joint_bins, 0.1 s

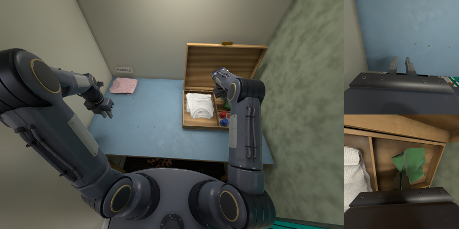R joints -7 67 -18 51 -33 66 3, 651 -300 51, 1 -44 -90, 20 -88 44, 3. L joints -17 22 -47 105 -3 50 -24, 400 383 142, 0 0 -100, 3 -100 0, 22. Torso joints 466. Base. Head 5 55. Camera 45 7 708, 57 5 -82, 9 -100 0

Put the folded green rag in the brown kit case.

128 128 129 129 128 126 129 4 128 128 128 128 128 128 128 52 128 128 128 128 128 128
